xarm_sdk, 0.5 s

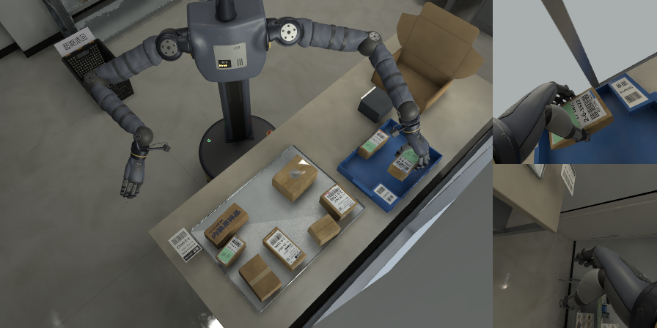R 498 -453 125, 4 -59 -80, 100 8 0, 83, tips 15 -3 124, 21 95 126, 4 96 125, -12 96 122, -28 97 106. L 536 651 125, 9 -11 -99, -79 -61 0, 71, tips 16 0 126, 21 -86 125, 4 -87 125, -13 -86 122, -28 -90 109. Base. Camera 1169 -5 1426, -48 1 -88, 11 99 -4
right.set_servo_cartesian([498.0, -453.4, 124.5, -179.7, 36.4, 94.8])
right.set_gripper_position(735)
right.move_thumb(14.9, -2.5, 124.5)
right.move_index(20.7, 95.4, 125.7)
right.move_middle(3.9, 95.6, 125.1)
right.move_ring(-12.2, 96.1, 121.8)
right.move_little(-27.9, 96.7, 106.3)
left.set_servo_cartesian([536.1, 651.0, 125.1, -179.8, -8.1, -52.5])
left.set_gripper_position(629)
left.move_thumb(15.7, -0.4, 125.9)
left.move_index(21.0, -86.4, 125.3)
left.move_middle(4.1, -86.6, 125.1)
left.move_ring(-12.8, -85.9, 121.9)
left.move_little(-27.9, -90.0, 109.0)
base.move(0.0, 0.0, 0.0)

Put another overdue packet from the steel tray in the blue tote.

right.set_servo_cartesian([497.8, -453.3, 124.6, -179.7, 36.4, 94.8])
right.set_gripper_position(734)
right.move_thumb(15.0, -2.4, 124.5)
right.move_index(20.6, 95.6, 125.7)
right.move_middle(3.9, 95.8, 125.1)
right.move_ring(-12.2, 96.3, 121.8)
right.move_little(-27.9, 97.0, 106.4)
left.set_servo_cartesian([506.6, 733.4, 131.4, -180.0, -8.5, -53.8])
left.set_gripper_position(498)
left.move_thumb(15.1, -22.1, 127.0)
left.move_index(20.8, -73.9, 124.6)
left.move_middle(4.1, -81.4, 124.5)
left.move_ring(-12.1, -82.1, 121.5)
left.move_little(-28.0, -90.3, 109.0)
